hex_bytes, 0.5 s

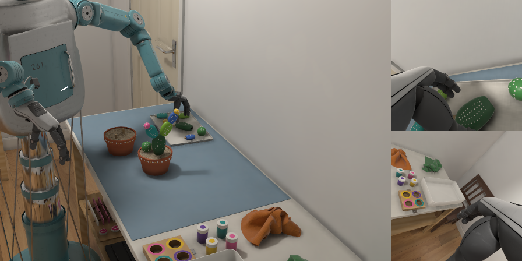R -362 616 1098, 0 100 0, 85 0 -53, 96, tips 15 -12 123, 21 106 124, 4 106 125. L -32 913 1988, 16 98 -7, -47 1 -89, 71, tips 15 -4 124, 24 -90 126, 6 -91 125. Base. Camera 976, 1 44 90, 100 -3 0

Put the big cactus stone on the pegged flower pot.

8008008008008008000008008008008008008008008008007EA7E68DA8037FE7E1418800800800800800800800800800800800800
